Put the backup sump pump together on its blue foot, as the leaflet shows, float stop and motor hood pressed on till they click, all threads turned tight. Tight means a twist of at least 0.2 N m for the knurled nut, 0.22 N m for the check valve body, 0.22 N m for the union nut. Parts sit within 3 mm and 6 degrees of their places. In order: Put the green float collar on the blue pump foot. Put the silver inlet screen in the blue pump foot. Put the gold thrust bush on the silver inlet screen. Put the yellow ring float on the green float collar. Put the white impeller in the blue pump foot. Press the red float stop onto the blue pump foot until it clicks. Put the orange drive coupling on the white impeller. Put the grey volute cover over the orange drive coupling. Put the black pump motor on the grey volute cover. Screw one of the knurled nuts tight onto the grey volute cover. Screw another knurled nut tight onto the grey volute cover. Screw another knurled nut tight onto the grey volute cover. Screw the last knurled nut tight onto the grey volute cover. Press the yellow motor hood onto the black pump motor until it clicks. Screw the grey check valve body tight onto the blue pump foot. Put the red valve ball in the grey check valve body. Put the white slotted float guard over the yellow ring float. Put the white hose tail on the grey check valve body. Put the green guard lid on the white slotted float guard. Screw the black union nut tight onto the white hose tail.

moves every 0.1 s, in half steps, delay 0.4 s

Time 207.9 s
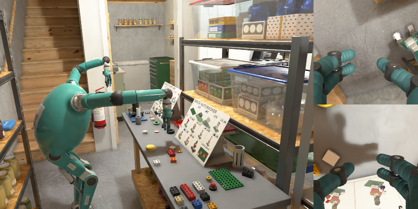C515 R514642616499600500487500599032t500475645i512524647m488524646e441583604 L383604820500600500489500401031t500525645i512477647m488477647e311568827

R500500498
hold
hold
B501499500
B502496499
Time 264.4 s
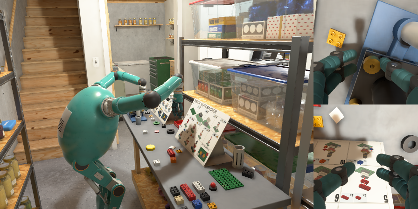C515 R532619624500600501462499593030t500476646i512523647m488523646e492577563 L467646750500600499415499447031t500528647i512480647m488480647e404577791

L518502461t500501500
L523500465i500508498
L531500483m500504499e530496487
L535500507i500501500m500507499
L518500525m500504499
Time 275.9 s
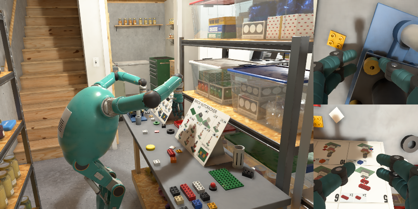C515 R532619624500600501462499593030t500476646i512523647m488523646e492576563 L468646750500600499415499447032t500528647i512479646m488479646e406578791

L507500465t500500501
L519500459t500501501i500506499
L523500465t500501500i500508499
L533500484t500501500i500506499
L533500506i500502500m500507498
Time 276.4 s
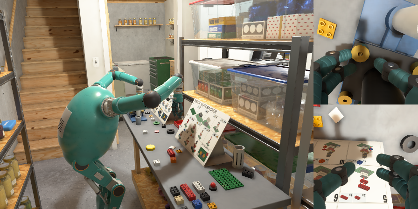C515 R532619625500600501462500593030t500476646i512523647m488523646e492577563 L462646750501600500415500447028t500520645i512472648m488479647e400577792

L507500522i500499500
L478500523500492500500i500499500m500501500
L476500514500454500500
L490500506500414500500e490486499
L500502500500396500500
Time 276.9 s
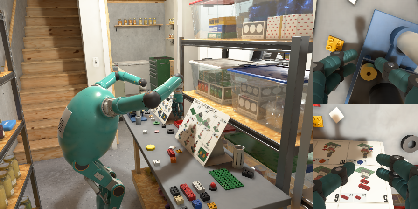C515 R532619624500600501463499593030t500476646i512523647m488523646e492577563 L469646746500600499415500447025t500522646i512480647m488479647e408578790

L502500499500400500500
L500500500500436500500
hold
hold
L500500500500500500500
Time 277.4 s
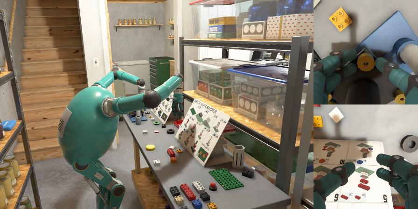C515 R532619625500600501462499593030t500476646i512523647m488523646e492577563 L466646749500600499463499407026t500522646i512479647m488479647e404576791

hold
Lt500495500i500504500m500505500
Lt500494500i500505500
Lt500497500i500505500m500506500
Lt500500499i500505500m500506500
Li500505500m500501500
Lt500493498i500503499m500504499
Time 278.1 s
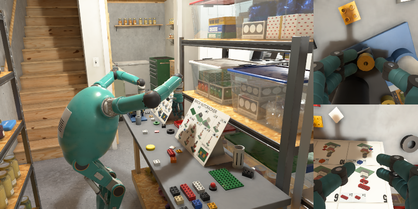C515 R532619625500600501462499593030t500476646i512523647m488523646e492577563 L466646749501600499481499402023t500521646i512481647m488481647e404576791

Lt500482493i500509496m500511495
Lt500473488i500516492m500518492
L500500500500508500500t500472486i500519491m500520490
L500500500500546500500m500520491
L500498500500578500500t500473487e500504502
L500498502500560500500
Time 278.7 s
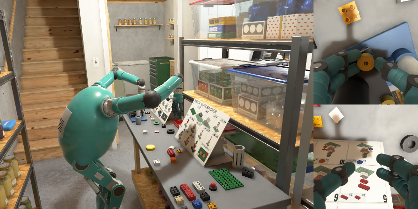C515 R532619625500600501462499593030t500476646i512523647m488523646e492577563 L466646749500600499481499402017t500520646i512485647m488485647e404576791

L502498500
hold
hold
L502498500500514500500
L502498500500528500500
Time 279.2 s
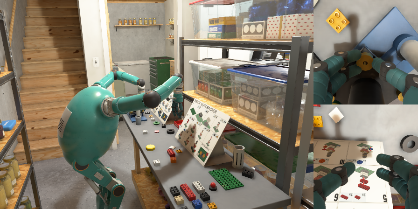C515 R532619625500600501462499593030t500476646i512523647m488523646e492576563 L465646749500600499445499417013t500517645i512486646m488488646e404577791

L504498499500520498500
Lt500475488i500520491m500516493
L504498499500502500500
hold
hold
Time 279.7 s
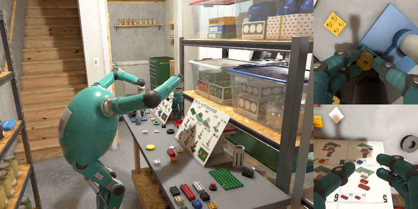C515 R532619625500600501462499593030t500476646i512523647m488523646e492577563 L465646749500600499435499424013t500517645i512485646m488488646e404577791

L502498499499514498500
L502498499499526498500
L504498499500520500500
hold
hold
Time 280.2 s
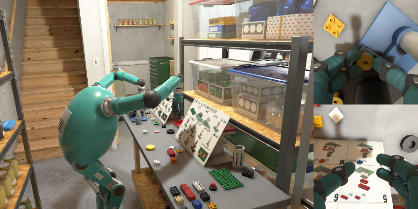C515 R532619625500600501462500593030t500476646i512523647m488523646e492577563 L465646749500600500433500426013t500517645i512486646m488488646e404577791

L504498499500516500500e500492498
L502498499500528500500
L502498499500520498500
L504498499499508498500
hold
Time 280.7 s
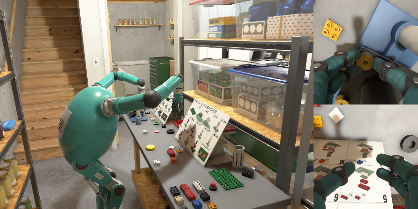C515 R532619625500600501462500593030t500476646i512523647m488523646e492577563 L465646749500600500424500435013t500517645i512485646m488488646e404578791

hold
L504498499500516500500
L504498499500528500500
L504498499500520500500
hold
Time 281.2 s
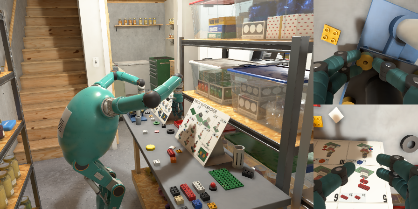C515 R532619625500600501462500593030t500476646i512523647m488523646e492577563 L465646749500600499416500445013t500517645i512485646m488489646e404577791

L503498497
hold
L500500500500500500500
hold
Li500521490m500514493
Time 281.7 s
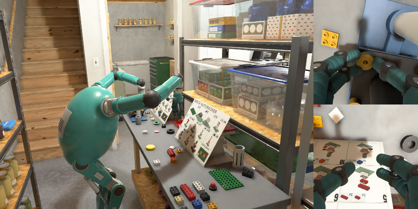C515 R532619625500600501462500593030t500476646i512523647m488523646e492577563 L465646749500600500410500456013t500517645i512485646m488489646e404578791

hold
Lt500478491i500519492m500512495
Lt500491497i500508497m500505498
Lt500501500i500499500m500499500
Lt500502500i500498500m500498500
Lt500503500i500497500m500497500
Lt500503500i500497500m500496500
Lt500511500i500489500m500485500
Lt500518500i500482500m500474500
Lt500519500i500480500m500475500
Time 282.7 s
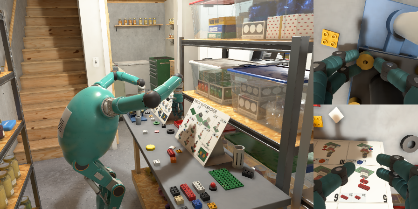C515 R532619625500600501462499593030t500476646i512523647m488523646e492577563 L465646749500600500410500456018t500520645i512483646m488487646e404578791

Lm500484500
Lm500494500
hold
hold
L502486499500502500500
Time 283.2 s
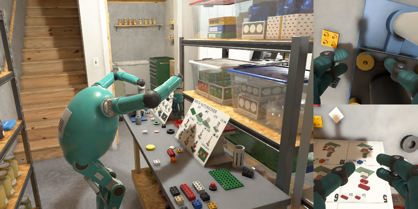C515 R532619625500600501462499593030t500476646i512523647m488523646e492577563 L465646749500600500410500456058t500538646i512464647m488462646e404578791

L502470499
L505446495
L507426489
L515426465500500498500
L528442439e545468468
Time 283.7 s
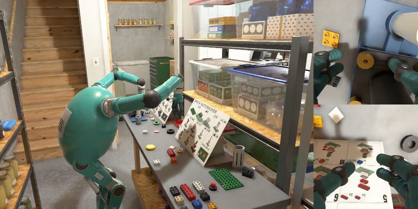C515 R532619625500600501462499593030t500476646i512523647m488523646e492577563 L465644749500600500410499457066t500542645i512460646m488459646e404577791

L537468421e564474458
L541494411e574486453
L542508407500498500500e578492445
L542512406
L541516405
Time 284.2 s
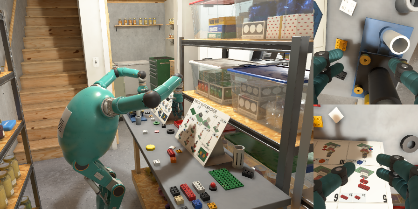C515 R532619625500600501462500593030t500476646i512523647m488523646e492577563 L470628740501600500410501457066t500542645i512460646m488459646e409570787

L536518406
L534522407
L532526407e555506431
L528530404e552508424
L526530405499498498500e549512422
